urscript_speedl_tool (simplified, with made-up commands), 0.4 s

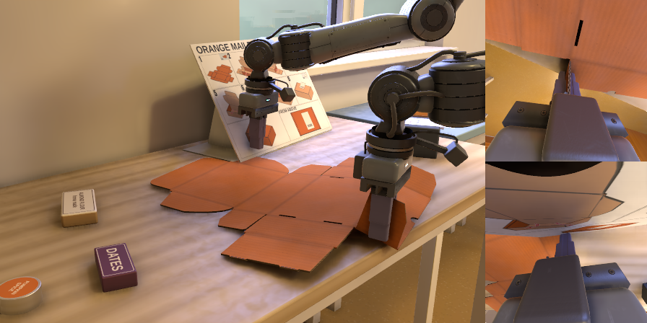R 32 312 1126, -5 100 2, 60 1 80, 0. L 207 325 680, -2 100 1, 51 0 86, 7. Base. Camera 1133, 0 30 95, 100 0 0

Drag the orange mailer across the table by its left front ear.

right: speedl(in_tool([0.002, 0.000, 0.000, 0.00, 0.00, 0.00]), a=5)
right: rq_move(254)
left: speedl(in_tool([-0.005, 0.010, 0.002, 0.00, 0.00, 0.00]), a=5)
left: rq_move(255)
set_base([0.000, 0.000, 0.000])
